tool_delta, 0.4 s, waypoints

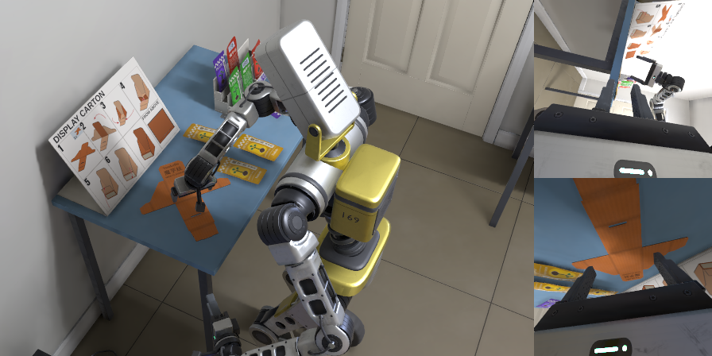R -199 1525 1263, -18 91 38, -90 0 -43, 102. L -125 1593 927, -36 4 93, -1 -100 3, 30. Base. Camera 2363, 1 76 66, 100 -2 0

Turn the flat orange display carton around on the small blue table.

R522502560 B500500500
